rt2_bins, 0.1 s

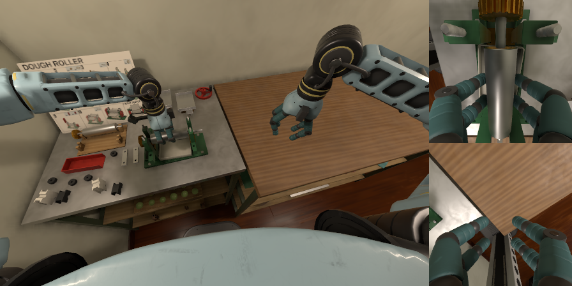R 371 -265 214, 0 0 -100, -51 -86 0, 32, tips 19 -24 131, 19 24 131, -19 24 131, -19 -25 131. L 479 124 112, 0 -1 -100, 99 11 0, 32, tips 19 24 129, 19 -24 131, -19 -24 131, -19 24 131. Base. Head -8 56. Camera 125 -10 558, 55 -8 -83, -14 -99 0

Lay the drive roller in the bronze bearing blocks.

0 128 128 128 128 128 128 182 128 128 128 128 128 128 128 128 128 128 128 128 128 128 123 128 128 129 215 128 128 128 128 128 128 128 128 128 128 128 128 128 128 128 128 128
